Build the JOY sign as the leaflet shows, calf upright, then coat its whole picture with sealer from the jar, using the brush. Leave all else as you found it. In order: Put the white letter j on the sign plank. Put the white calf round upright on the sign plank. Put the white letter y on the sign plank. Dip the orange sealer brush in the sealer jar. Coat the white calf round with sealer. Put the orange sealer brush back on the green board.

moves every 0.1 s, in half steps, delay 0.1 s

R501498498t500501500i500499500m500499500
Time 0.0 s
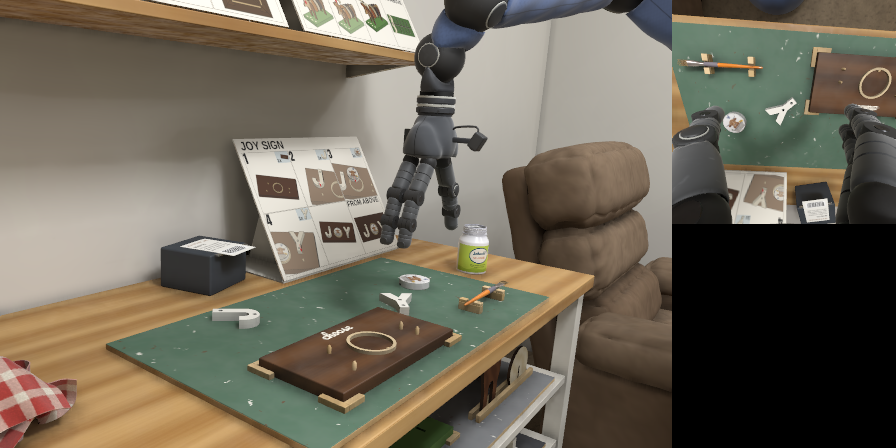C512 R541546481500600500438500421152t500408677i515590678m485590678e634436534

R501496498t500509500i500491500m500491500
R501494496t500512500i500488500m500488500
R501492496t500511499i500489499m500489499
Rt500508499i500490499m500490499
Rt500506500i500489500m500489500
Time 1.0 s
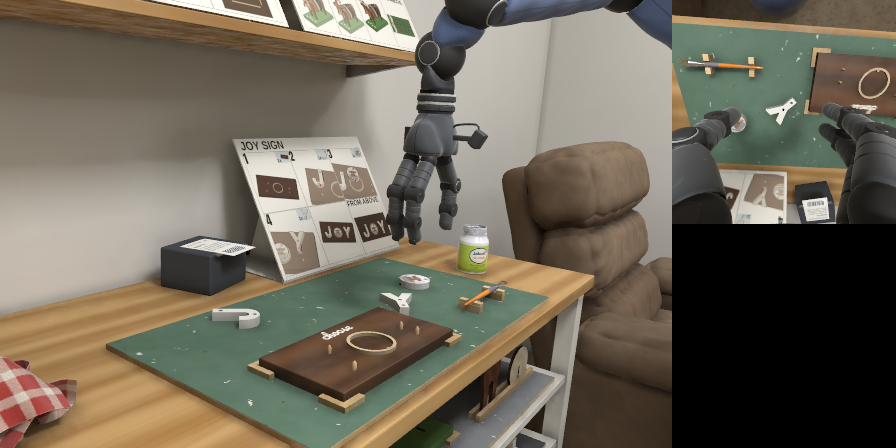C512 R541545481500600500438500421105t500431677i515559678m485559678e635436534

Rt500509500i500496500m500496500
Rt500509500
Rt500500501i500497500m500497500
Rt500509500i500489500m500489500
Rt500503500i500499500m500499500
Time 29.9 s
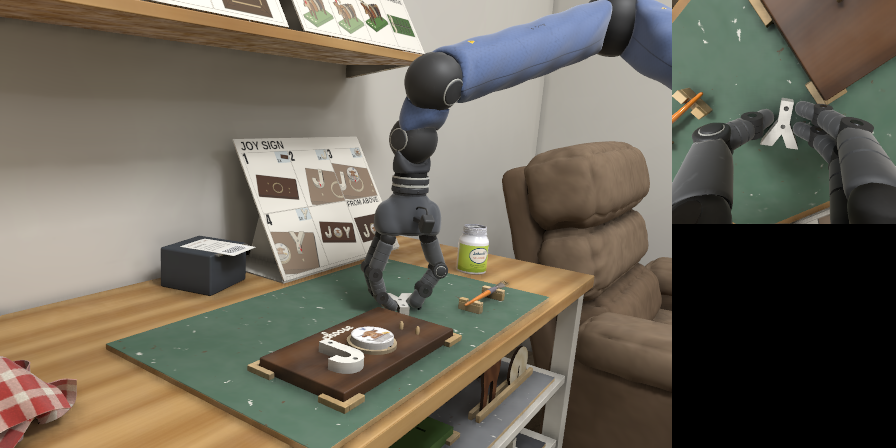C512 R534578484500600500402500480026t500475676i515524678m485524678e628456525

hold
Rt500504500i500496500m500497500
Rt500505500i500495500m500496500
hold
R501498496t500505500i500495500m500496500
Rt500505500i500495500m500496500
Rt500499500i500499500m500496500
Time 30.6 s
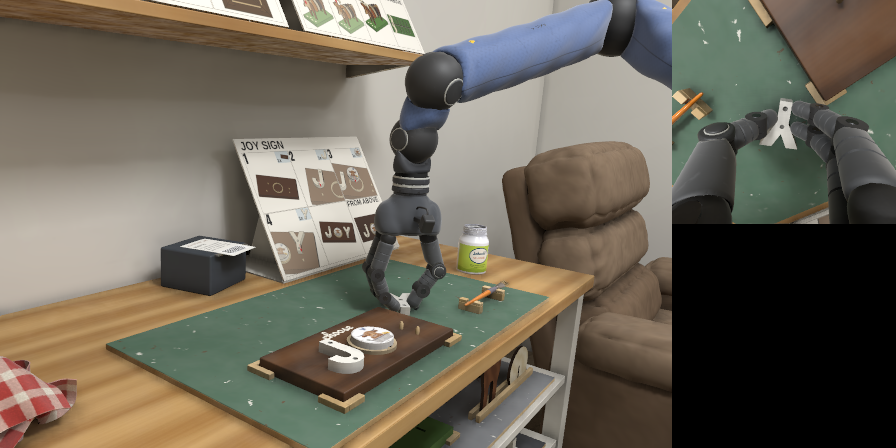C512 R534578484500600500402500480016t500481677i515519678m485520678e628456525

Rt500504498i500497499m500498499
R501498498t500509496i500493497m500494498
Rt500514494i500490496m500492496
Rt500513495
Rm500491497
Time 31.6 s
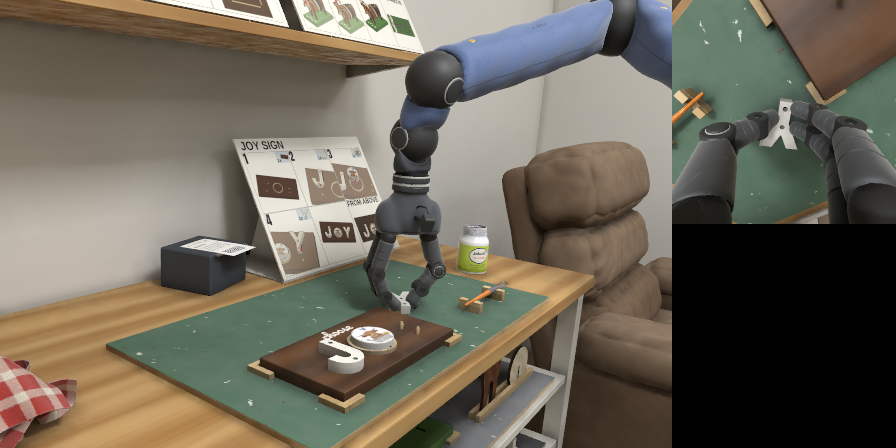C512 R534577484500600500402500480013t500482676i515517678m485518677e628456525

R498464485502490501500e500476485
R497458466500480500500e493474481
R496458447501468498500e486472477
R494464426501454498500e475470470
R493476409500442500500e466472465
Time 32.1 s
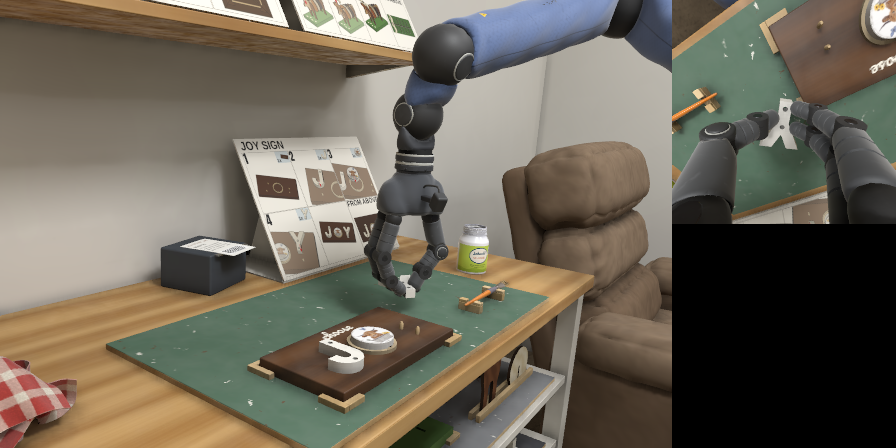C512 R534568475500600501408500460013t500482676i515517678m485518677e627449521

R494490405500438500500e460478466
R494504411500444500500e459488470
R496510426500452500500
R495510445498464499500
R497508466498478499500
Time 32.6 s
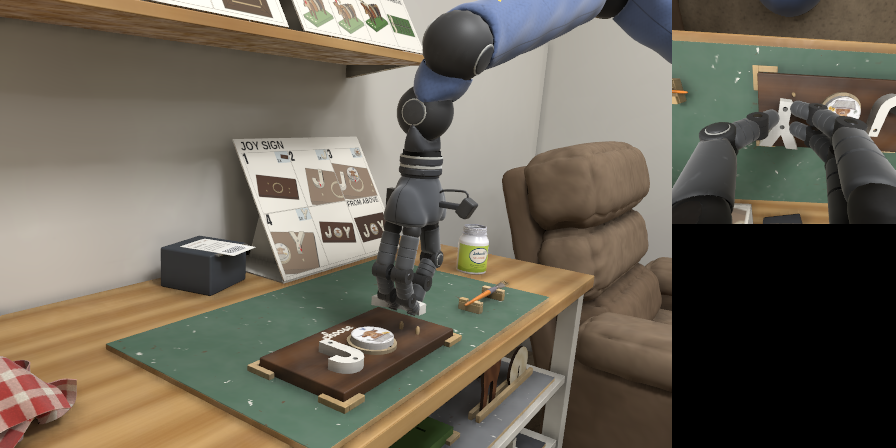C512 R532567452500600502440501420013t500482676i515517678m485518677e617442510

R501508482500490500500
R502502492499496502500
R501498496
hold
hold
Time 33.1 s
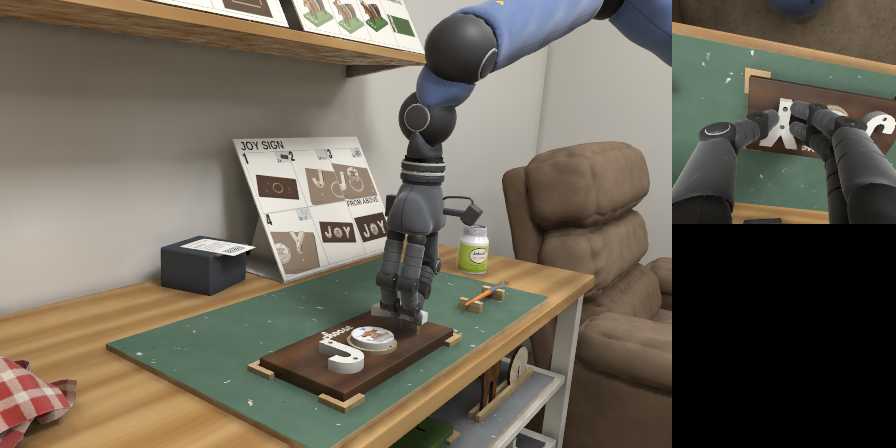C512 R532569449499600501447500415013t500482676i515517678m485518677e614443509

R498504499496502499500
R500510500494502500500
R500510500
R501508498
R501508498
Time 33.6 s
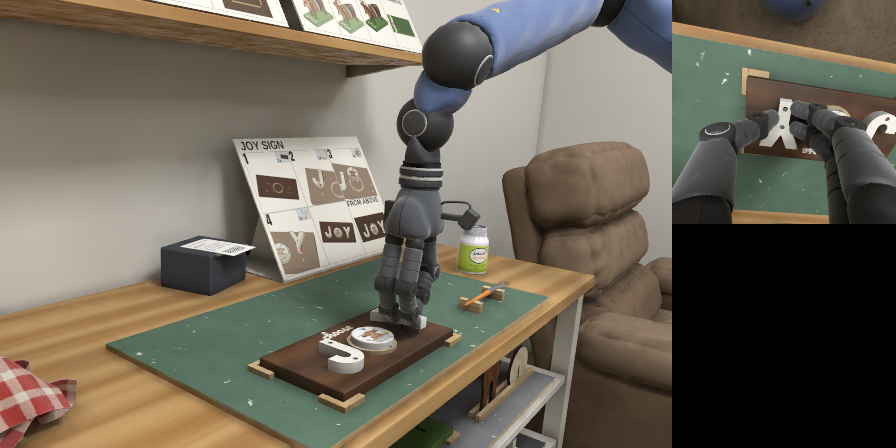C512 R532571449499600498446497416013t500482676i515517678m485518677e615446511

R501510498
R501512498
R501510498
Re499502502
hold
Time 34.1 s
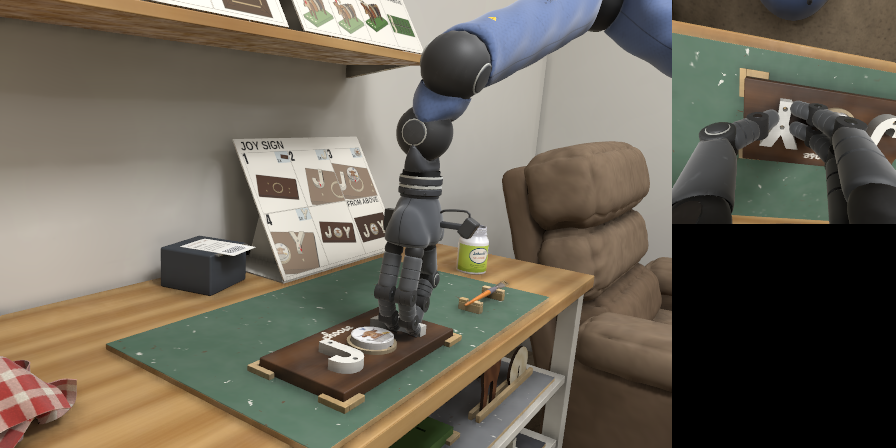C512 R532574449499600498446498416013t500482676i515517678m485518677e614448512

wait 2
Rt500506498i500495498m500495498
Rt500499500i500499500m500499500
Rt500498500i500501500m500501500
Rt500497500i500503500m500503500
Rt500496500i500504500m500504500
Rt500493501i500506500m500506500
Rt500492501m500504500
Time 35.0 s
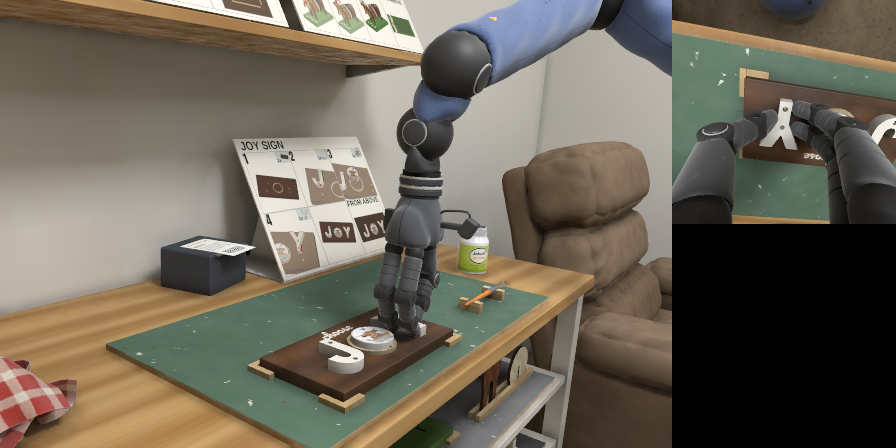C512 R532574449499600498446498416018t500480675i515520678m485521678e614447512

Rt500491501
Rt500492502i500502500
Rt500493502
Rt500494502
Rt500494502
R501498498
R501492498t500495502
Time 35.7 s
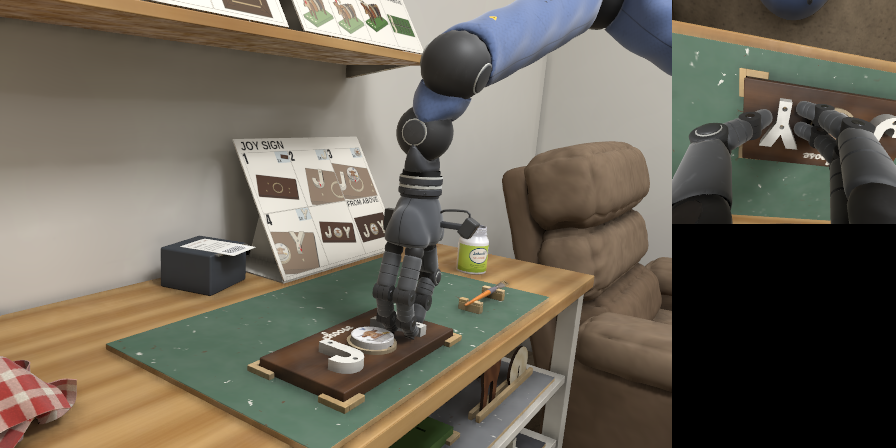C512 R532574449499600498446498416030t500473676i515526678m485525678e614447512

R502484501500504500500
R505472504500508500500t500501500
R517464515500518500500t500504499
R532464534500534500500e552490523
R545472552500552500500t500503499e565498533
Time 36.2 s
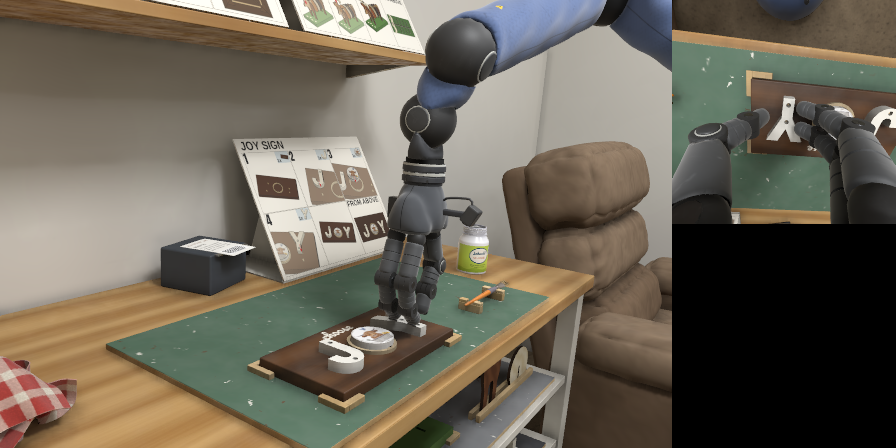C512 R534568451499600498440498420033t500470677i515526678m485525678e618445513

R560480567501566498500e577508543
R566490575501574496500e583516546
R568494577503578497500e583518544
R569496580503580497500e586522543
R568496577501578498500e589524540
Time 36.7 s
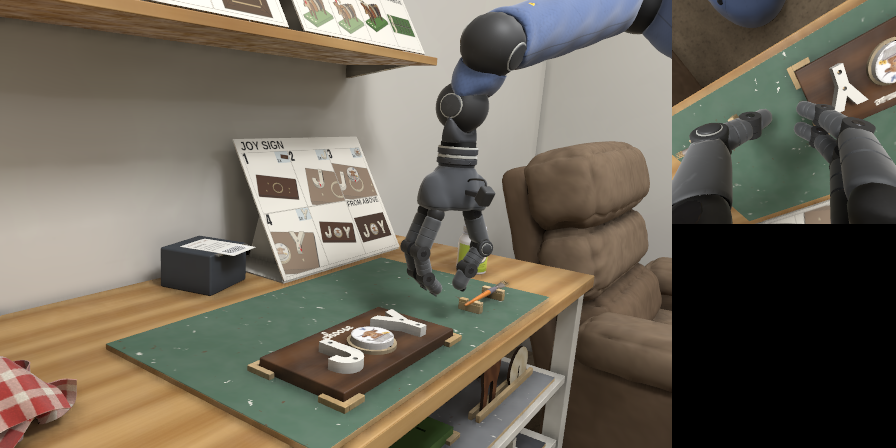C512 R550564471498600499404498472031t500472677i515526678m485525678e640447525

R568502577501578498500e589528538
R564508574501574496500e580530533
R557512564501564496500e567532527
R546514550501552496500e554530522
R533514536502538499500e537524515
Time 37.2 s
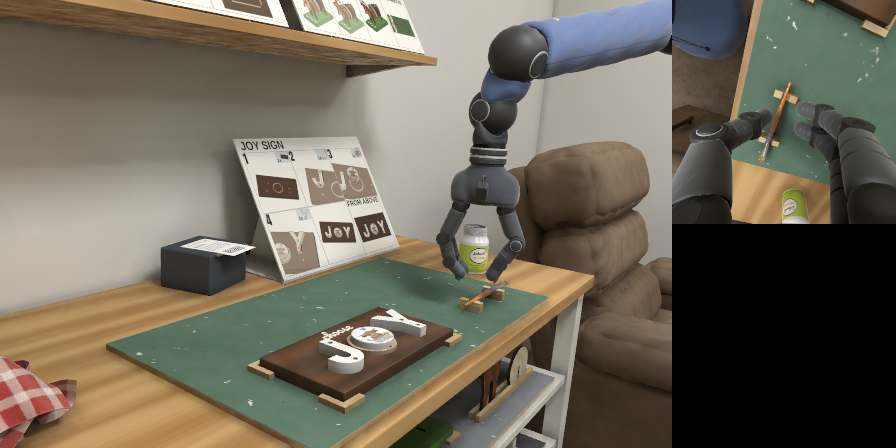C512 R567566493500600499409500542031t500472677i515526678m485525678e664454535

R521512521502524499500e524516511
R512506510501512498500
hold
hold
hold
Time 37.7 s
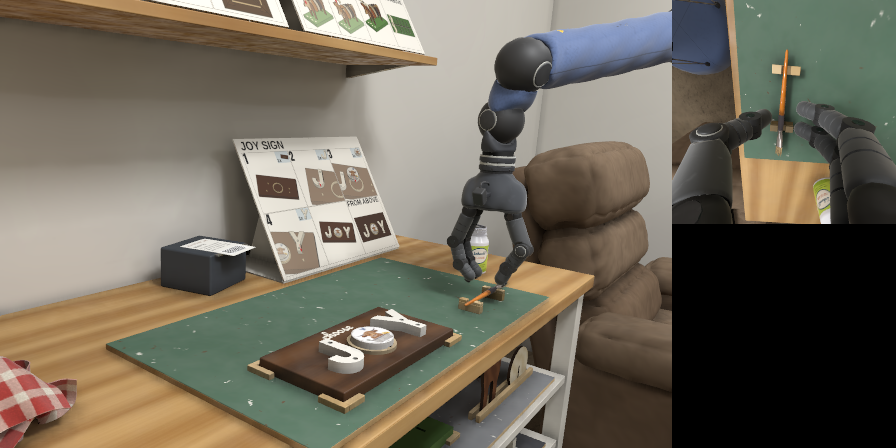C512 R573569499501600499420501560031t500472677i515526678m485525678e670458538

hold
R501502496502502501500t500504500i500496500m500497500
R504508495t500505500i500495500m500496500
R504516493501502502500t500505500
R504522495t500505500i500495500m500496500
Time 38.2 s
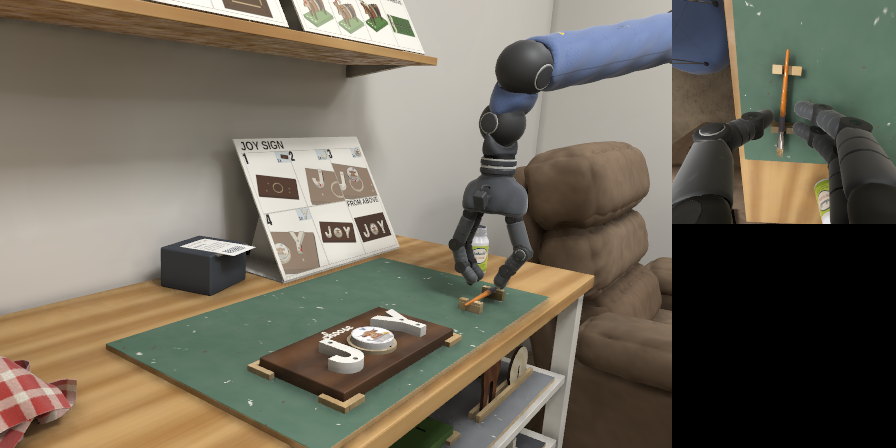C512 R573571499500600500421500561024t500476676i515522678m485523678e670458538

R503518497t500505500i500495500m500496500
R501512498t500505500i500495500m500496500
Rt500505500i500495500m500496500
Rt500505500i500495500m500496500
Rt500505500i500495500m500496500
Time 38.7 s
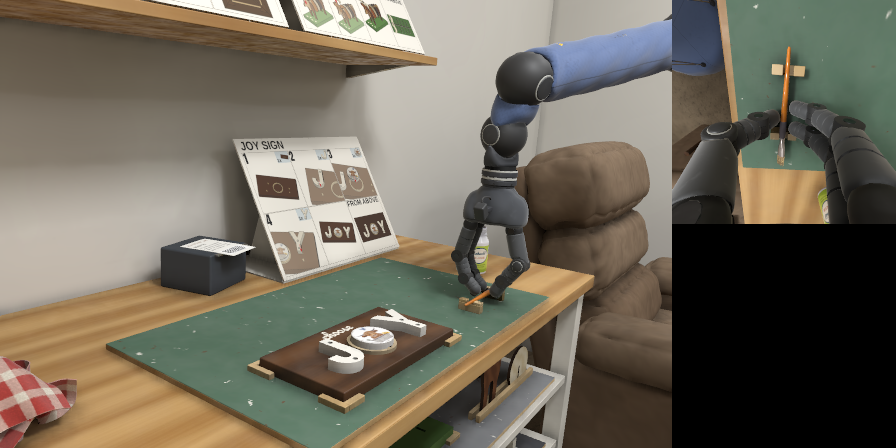C512 R574575499500600500421499561010t500484676i515515678m485517678e670461539

Rt500505500i500495500m500496500
Rt500505500i500495500m500496500
Rt500504500i500495500m500496500
Rt500499500i500500499m500496500
Rt500502499i500498499m500499500
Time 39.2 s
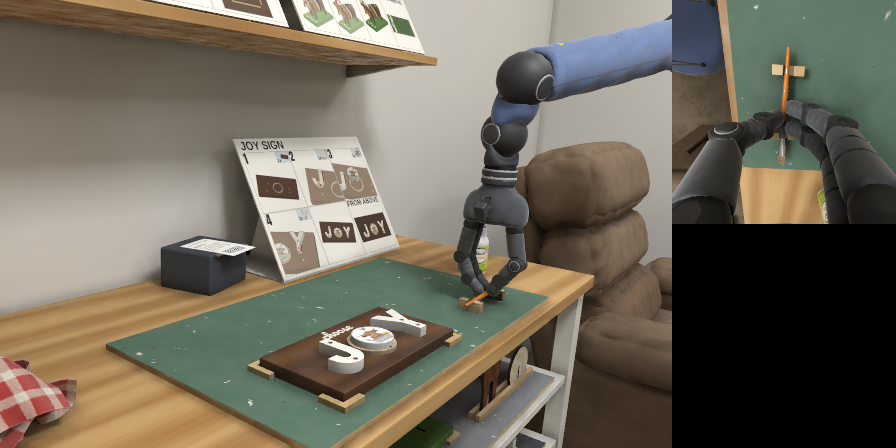C512 R574575499499600500421499561000t500489677i515510679m485512678e670461539

R499494496t500507497i500495498m500497499
R501486496
R500470500497500503500t500505498
R501452504492500506500t500503499i500497499m500498499e546496500
R503436513484500512500t500503499i500496499m500498499e576502503
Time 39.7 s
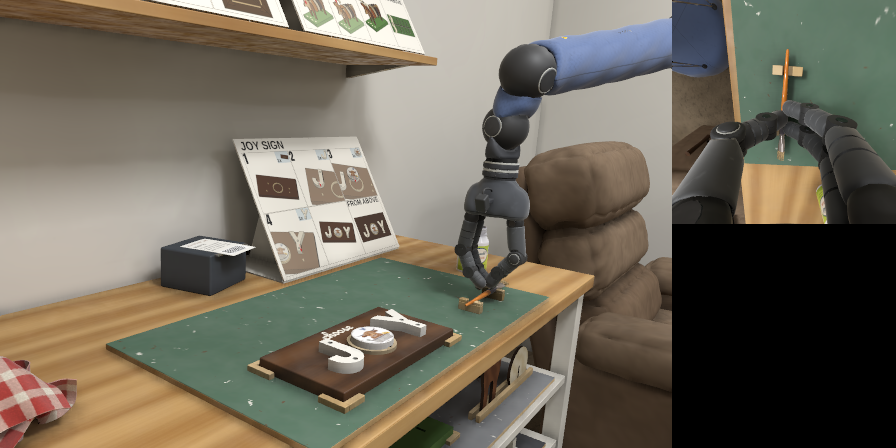C512 R574570499498600499421499561000t500494675i515507677m485510677e672460539

R502424521476500518500t500504499m500497499
R505418533468500524500t500504498i500495498m500497499
R505416543465500529500t500505498i500495498m500496499
R506420554465500529500t500506497i500494497m500496498e617562506
R504426559465500529500t500501500i500498499m500501500e596556500
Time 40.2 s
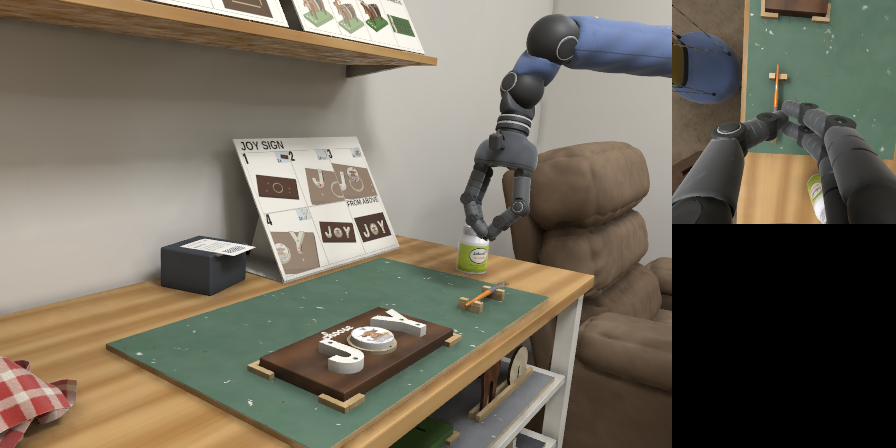C512 R574549507477593473421499562000t500495675i515506677m485508677e699468541

R504436566465500529500t500500501i500499500
R507446573465498528500
R508456583465498528500
R507466587465500529500t500501499i500498499
R508478590465500528500i500497499m500499500e532548503
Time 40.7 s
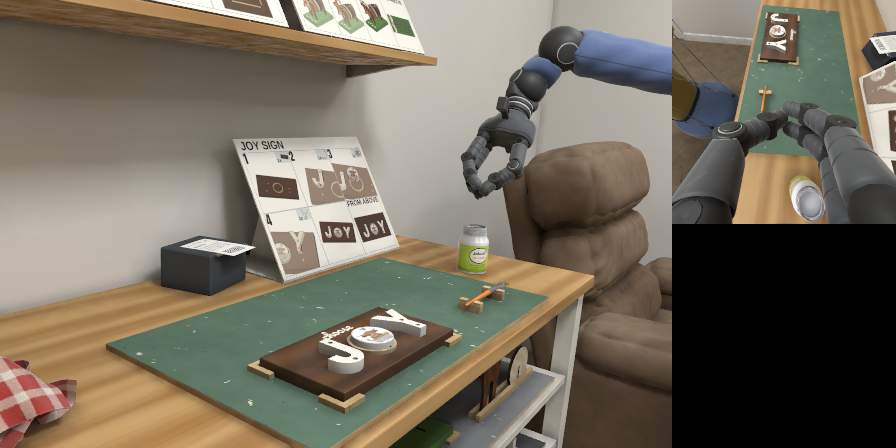C512 R575534527457571444421499561000t500494676i515507678m485509677e719482542

R508486590468500526500
R506490583471500523500
R505496572476502520500
R503498549483502516500
R503498528489500509500
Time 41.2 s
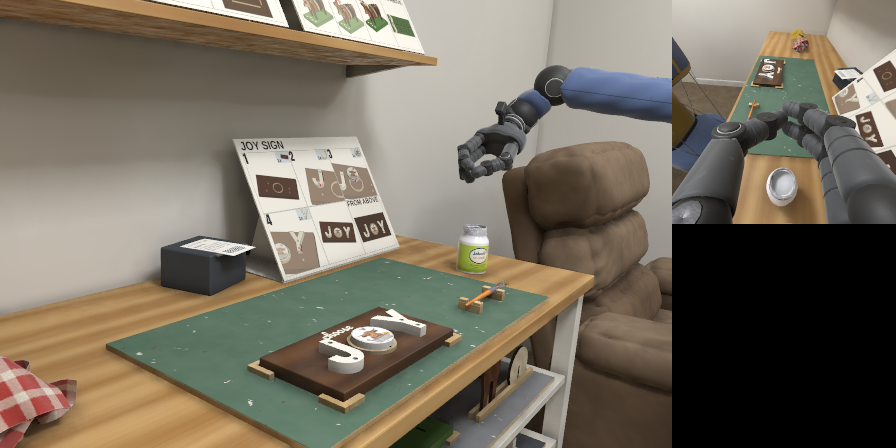C512 R576530550444542428421500561000t500494676i515506678m485509677e722493543

R501498511
R500498500
hold
hold
hold
hold
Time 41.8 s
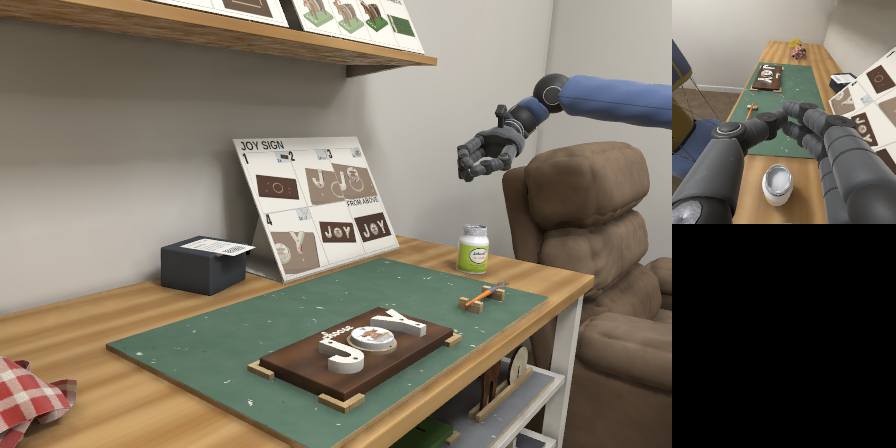C512 R576530552444538427421500561000t500494676i515506678m485509677e722495544

R497496495
hold
hold
hold
R498502485505500497500t500499500i500500499m500501500
R496510470513500491500t500492501i500507500m500507501
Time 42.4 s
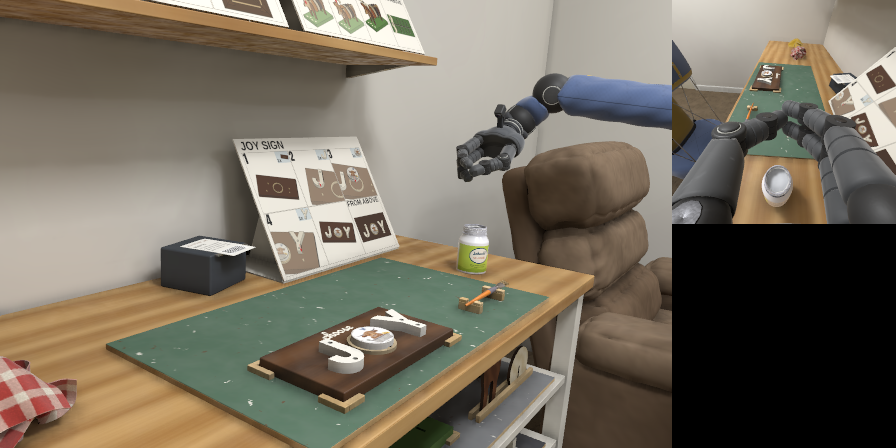C512 R576530552444538427421500561000t500494676i515506678m485509677e722495544

R496520449522500481500t500484501i500515501m500513501
R492530431530502475500t500482501i500517501m500514501e493458494
R491540414540502470500t500488500
R492546404546500463500
R490548402546500461500
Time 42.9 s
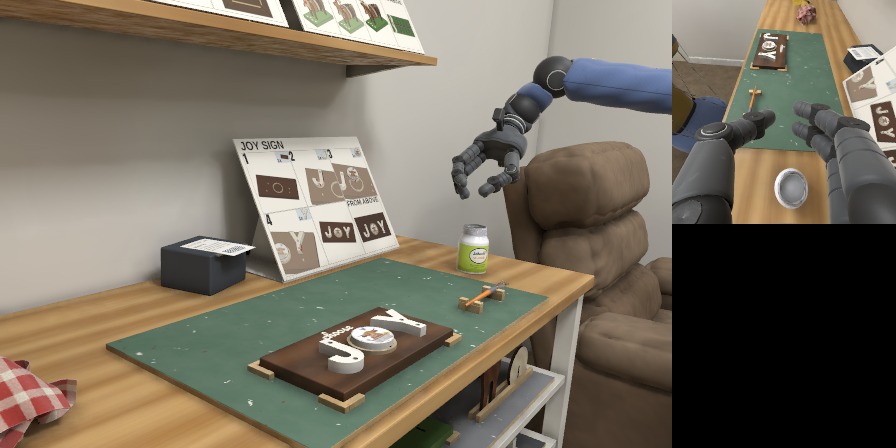C512 R575539537452564440421499562024t500476677i515522678m485522678e721487543

R490548402544500463500e428430498
R491550400546500461500e405418496
R491552400546500461500e380426497
R491550408541500466500e369436494
R494550419536500469500e363452492
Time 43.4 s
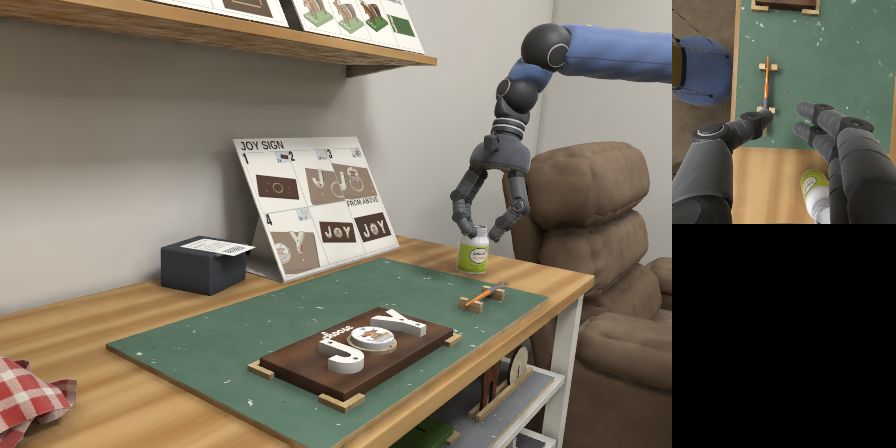C512 R573555511481595476422500562028t500474676i515525678m485524678e698468542

R495548438527500477500e381462487
R496546455519498485500e410462481
R501532475511500491500e448474485
R501520490e478496496
R501508498
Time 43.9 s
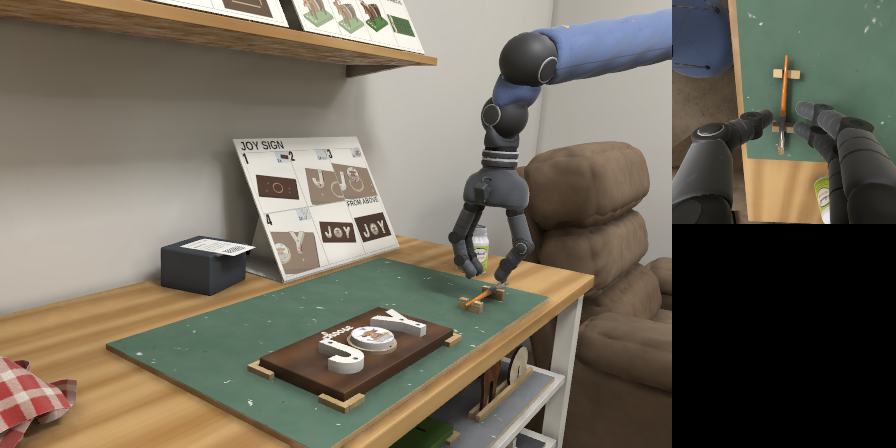C512 R573568497499600500422500562028t500474676i515525678m485524678e671456537

R501500498
hold
hold
hold
hold
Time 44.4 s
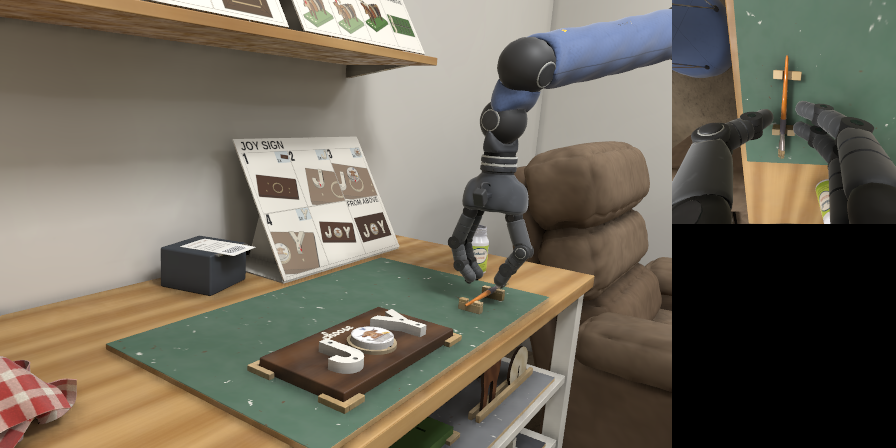C512 R572569497499600500422500562028t500474676i515525678m485524678e670456537

R501498498
R502498499
hold
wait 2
R501506498500498500500t500505500i500494500m500494500
R501514498502498499500
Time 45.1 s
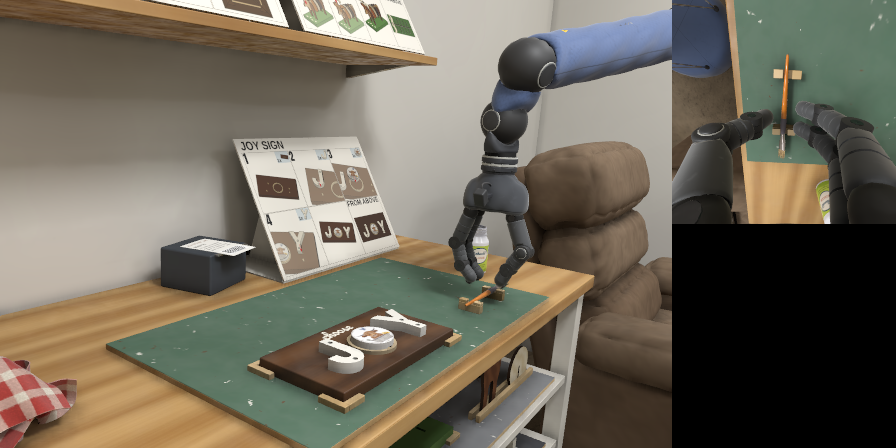C512 R573570497499600500421500562027t500474676i515524678m485524678e670456537

R501522498t500505500i500494500m500494500
R501528496t500505500i500494500m500494500
R501522498500498500500t500505500i500494500m500494500
R501514498t500505500i500494499m500494499
R501506496t500505500i500494499m500494499
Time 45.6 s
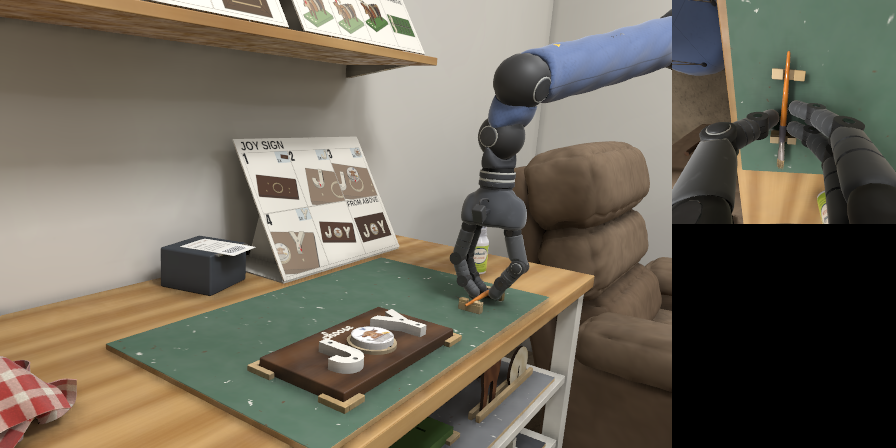C512 R573576498500600500420500561009t500483676i515515678m485515678e668460538

Rt500505500i500495500m500494500
Rt500501500i500500501m500499500
Rt500509496i500493497m500492497
Rt500519490i500486492m500485492
Rt500525486i500480490m500479489
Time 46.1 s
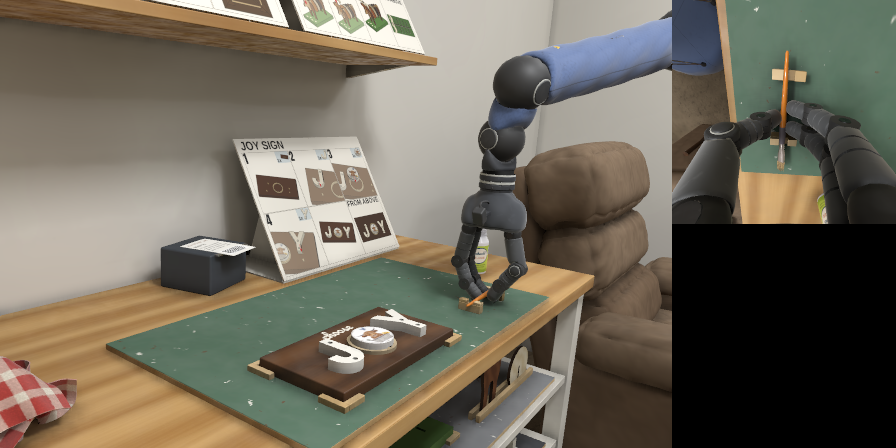C512 R573577498500600500420500561003t500486676i515511678m485512679e667460538

R501492498
R501482498m500479490
R500466500497500503500e525492499
R501452504492500508500e549496502
R503434513484500514500e583512509
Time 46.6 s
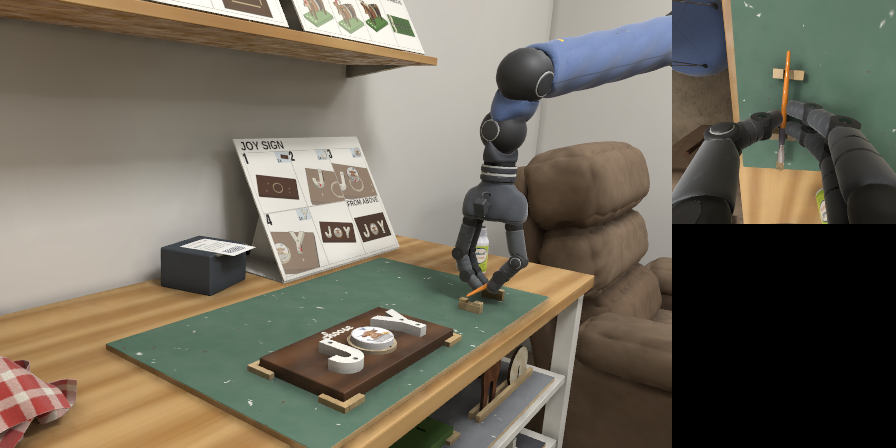C512 R573572498498600498420500560002t500487675i515511677m485511678e670459538

R502422521474500520500e607528512
R503416532468500524500e621542512
R505414543465500528500e624556510
R504416553465500529500e612562507
R504422559465500529500e597562502
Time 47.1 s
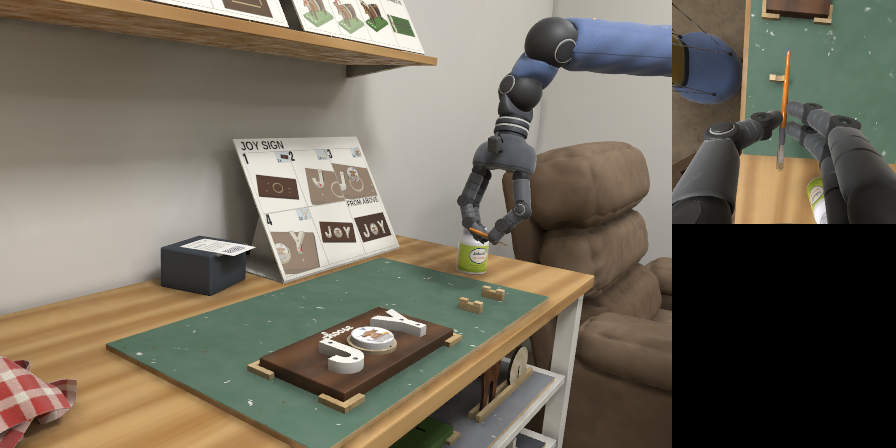C512 R573550506478593472421500561002t500487675i515511677m485511678e698466541

R506432566465500528500e580560502
R506442574465500528500e566560502
R506454581465500528500e551558502
R508466588465500528500e539556503
R509476592465500528500e528552504
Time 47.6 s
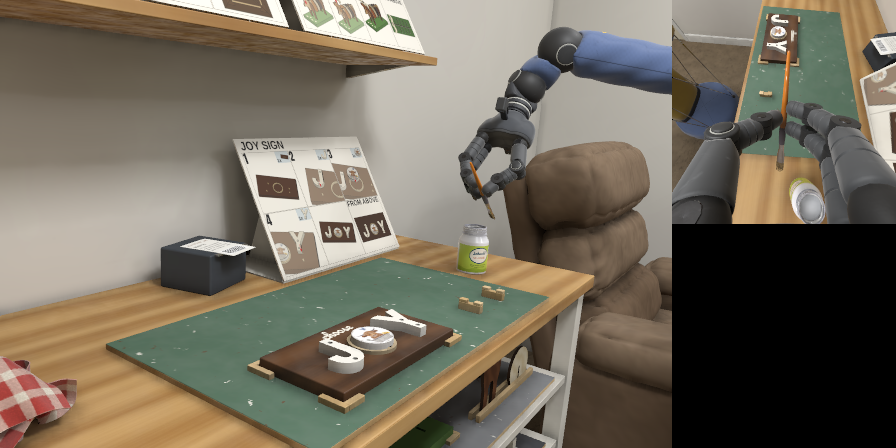C512 R574534527457570443420500561002t500487675i515511677m485511678e719481542

R509484594465500528500e515550506
R508490588470500525500e508544508
R508496573476502520500
R505498549482502514500
R502498530489500509500
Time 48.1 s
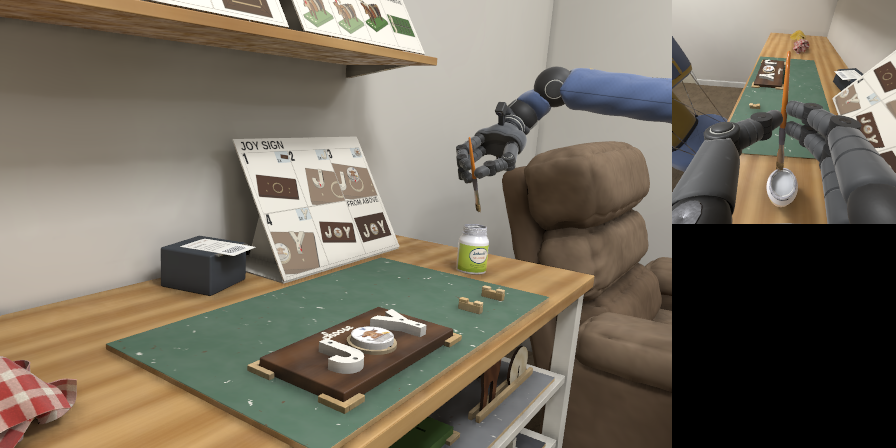C512 R576530550445541428421500561002t500487675i515511677m485511678e722492543

R499498510
R499498502
R499496498499502502500
hold
R501498496
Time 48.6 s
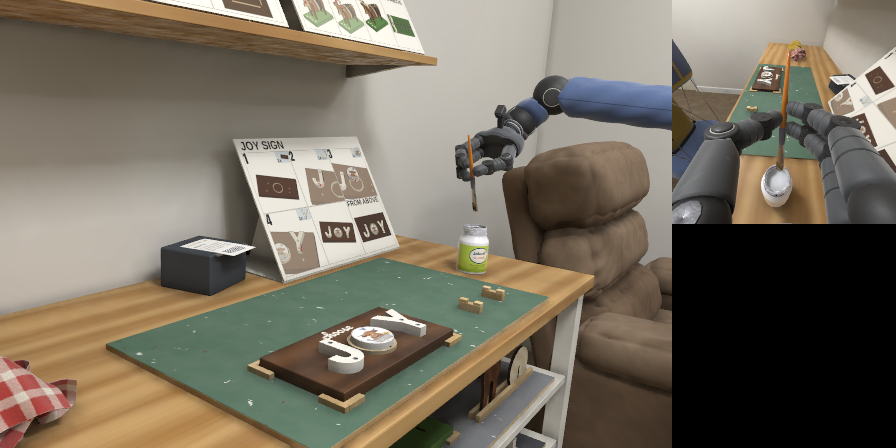C512 R576530553443537427421499561002t500487675i515511677m485511678e722495544

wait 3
R499496496
hold
R499498496
hold
hold
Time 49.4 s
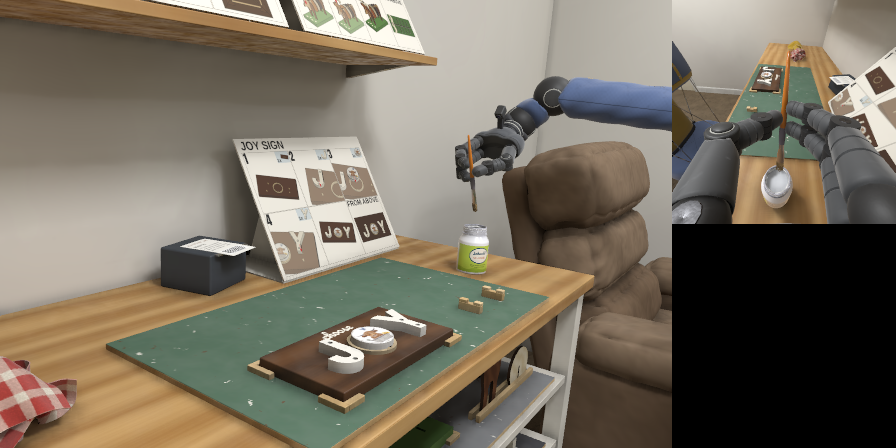C512 R576530552443537427421500561002t500487675i515511677m485511678e722496544

R504506499
R508516502
R508526502
R506532502
R502536499
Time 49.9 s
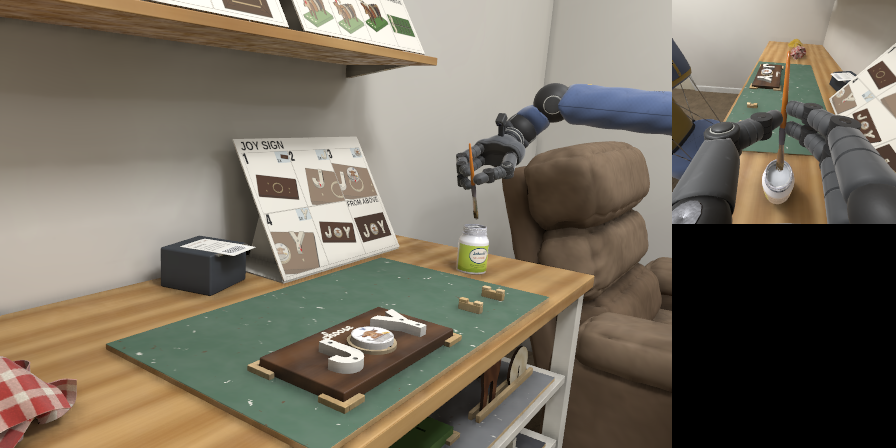C512 R577535553443537426421500561002t500487675i515511677m485511678e723497544

R501534498
R501526498500500500500
R501518496
R501508496500500500500
hold
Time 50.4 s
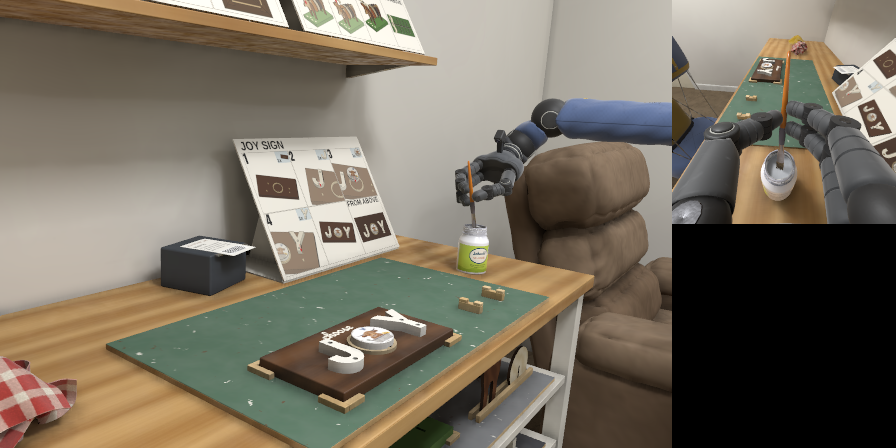C512 R577543553443537426421500561002t500487675i515511677m485511678e723500544

R501492498
R499488496
R499480496e496490499
R501472498e496486499
R501462496t500523489i500480491m500479490e496488499
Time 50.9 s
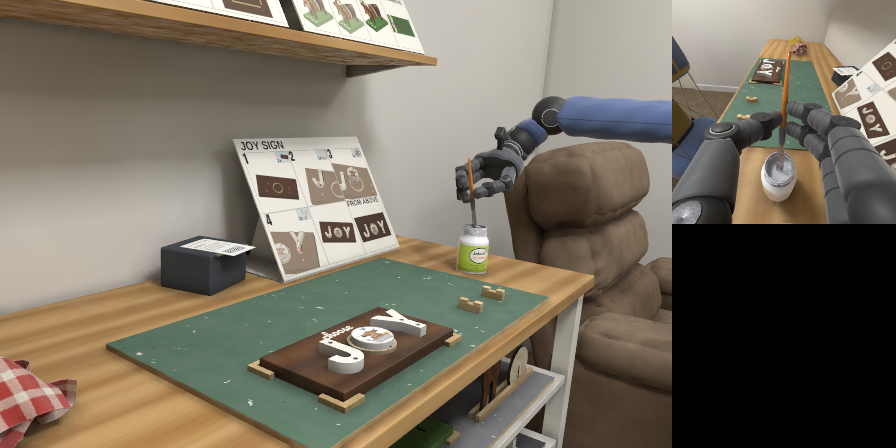C512 R577541553443537426421500561002t500487675i515511677m485511678e723499544

R498460493e496488499
R490462478501498498500
R480466459502496499500
R468476431505494497500
R458488407505494495500
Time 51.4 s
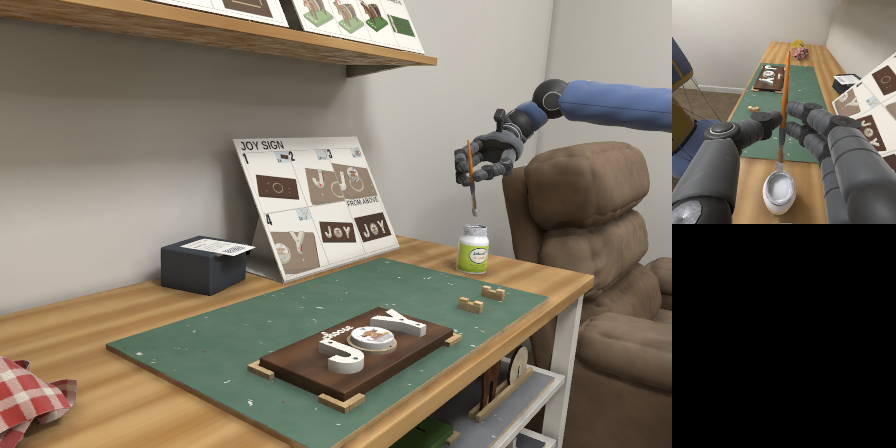C512 R574532547445538426420500559002t500487676i515511677m485511678e722496544

R449496394505494495500e480498505
R447500387507492496500
R446500383507492496500
R444504382507492496500e457494511
R445506385507492496500e451490511
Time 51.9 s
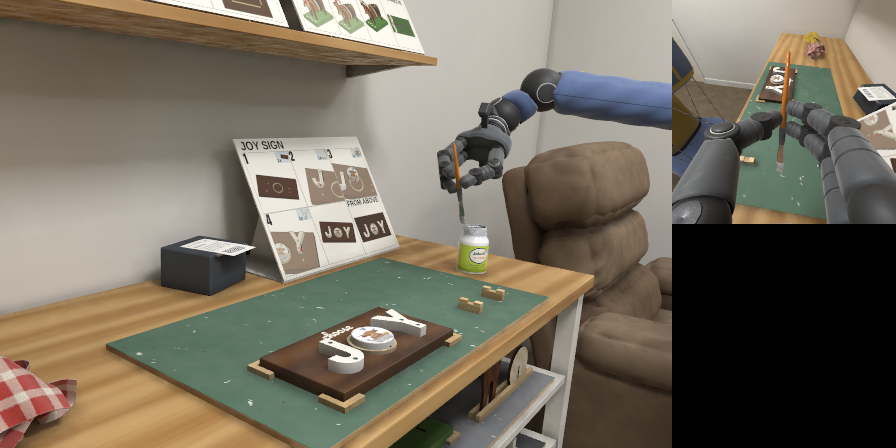C512 R561532517453546425415500553002t500487676i515511677m485511678e715495545

R446506383507492496500e445490511
R449506388507494496500e441492510
R449508388507494496500e435488509
R447510385507492496500e425486508
R446512381507492498500e418482504
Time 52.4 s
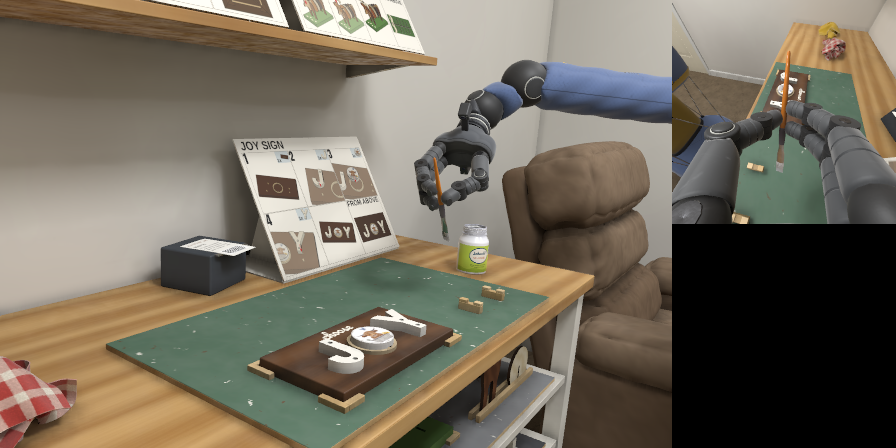C512 R546535486461554426412500547002t500487676i515511677m485511678e698491548

R446514383507492498500
R447514385507492496500
R450516384507494496500e404486496
R449520386509494498500e403484491
R451520388509492498500e396484485
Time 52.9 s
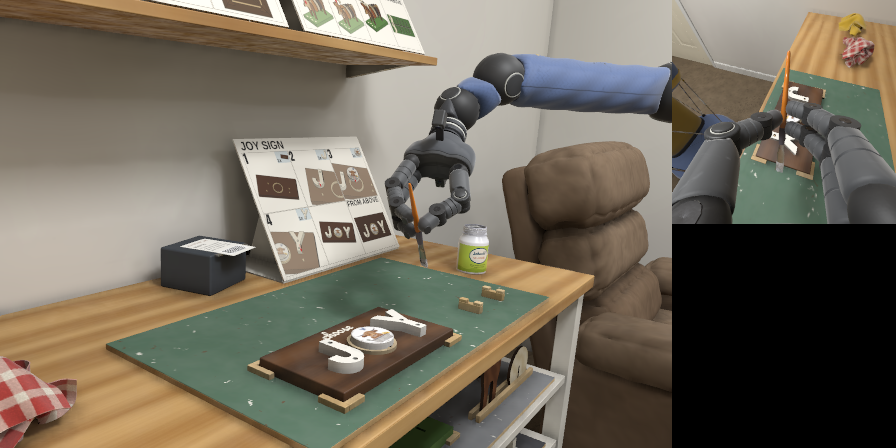C512 R532540454469561427408500540002t500487676i515511677m485511678e671485547

R451522388507494496500e391486480
R453520395507494498500e398488477
R457520403507494498500e400490472
R462520412507494498500e410492472
R468520422506496500500e423496472
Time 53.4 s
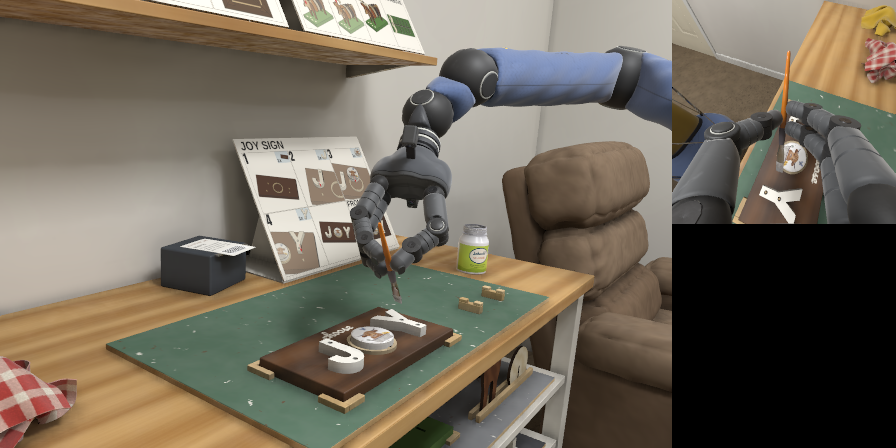C512 R520547425476567429406501533002t500487676i515511677m485511678e641480540

R473516434506496500500e434498475
R476514445e444498476
R482508460502498501500e463498483
R491506474
R497500487502500501500
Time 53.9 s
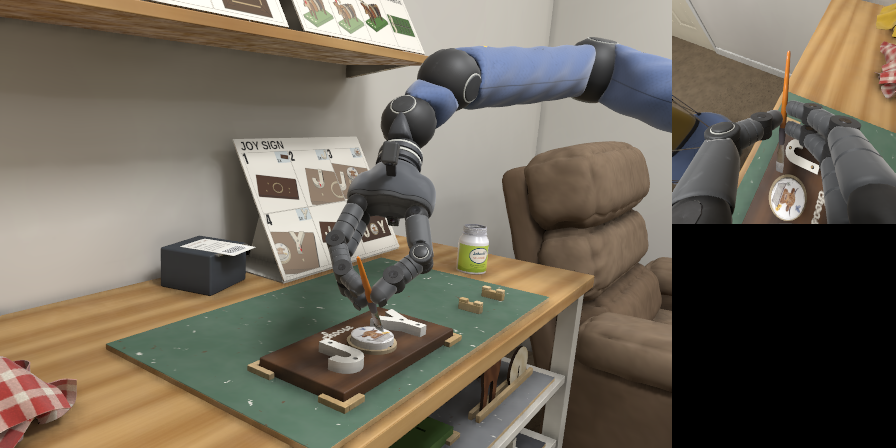C512 R514551410479569431404500529002t500487676i515511677m485511678e623478532

R499498496
hold
hold
hold
R501498498
